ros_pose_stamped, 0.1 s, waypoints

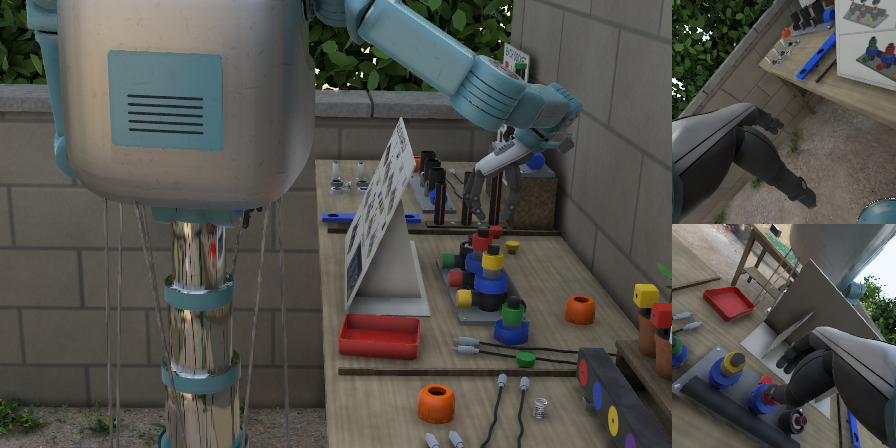R 130 -522 173, -1 -1 -100, -12 99 0, 28, tips 16 26 124, 21 68 125, 4 70 125. L 282 -35 94, 0 0 -100, -100 0 0, 96, tips 15 12 123, 21 -106 124, 4 -106 125. Base. Camera -1522 -420 670, 95 11 -31, 12 -99 2
right_pose: {position: {x: 0.1303, y: -0.5217, z: 0.1735}, orientation: {x: 0.059, y: -0.998, z: 0.002, w: 0.005}}
right_gripper: {position: 0.0283}
right_thumb: {thumb_x: 0.0155, thumb_y: 0.0257, thumb_z: 0.1239}
right_index: {index_x: 0.0211, index_y: 0.0682, index_z: 0.1252}
right_middle: {middle_x: 0.0042, middle_y: 0.0696, middle_z: 0.1251}
left_pose: {position: {x: 0.2819, y: -0.0352, z: 0.0943}, orientation: {x: -0.707, y: 0.707, z: 0.000, w: 0.000}}
left_gripper: {position: 0.0960}
left_thumb: {thumb_x: 0.0151, thumb_y: 0.0119, thumb_z: 0.1231}
left_index: {index_x: 0.0212, index_y: -0.1056, index_z: 0.1243}
left_middle: {middle_x: 0.0041, middle_y: -0.1062, middle_z: 0.1253}
base: {forward: 0.0000, left: 0.0000, turn_left: 0.000}

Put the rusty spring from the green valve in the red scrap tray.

right_pose: {position: {x: 0.2107, y: -0.5004, z: 0.1588}, orientation: {x: 0.050, y: -0.999, z: -0.001, w: -0.001}}
right_gripper: {position: 0.0318}
right_thumb: {thumb_x: 0.0154, thumb_y: 0.0233, thumb_z: 0.1245}
right_index: {index_x: 0.0209, index_y: 0.0702, index_z: 0.1256}
right_middle: {middle_x: 0.0041, middle_y: 0.0702, middle_z: 0.1258}
left_pose: {position: {x: 0.2819, y: -0.0351, z: 0.0944}, orientation: {x: -0.707, y: 0.707, z: 0.000, w: 0.000}}
base: {forward: 0.0002, left: 0.0002, turn_left: 0.001}
